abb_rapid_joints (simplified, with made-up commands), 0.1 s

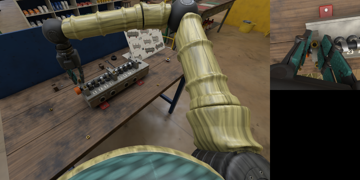R joints 111 23 80 105 -72 -84 -97, 656 69 178, 1 0 -100, -7 -100 0, 24. Torso joints 583. Base. Camera 124 -31 571, 63 -26 -73, -38 -92 0
MoveAbsJ [111.4,23.4,80.5,105.1,-71.7,-84.1,-97.0], v10, fine, tool0;
g_MoveTo 24.0;
Set_torso [582.9];
Set_base [0.0,0.0,0.0];

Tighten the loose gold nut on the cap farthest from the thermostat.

MoveAbsJ [109.3,23.8,82.9,105.5,-73.5,-85.8,-122.7], v100, fine, tool0;
Set_base [0.0,0.1,0.0];
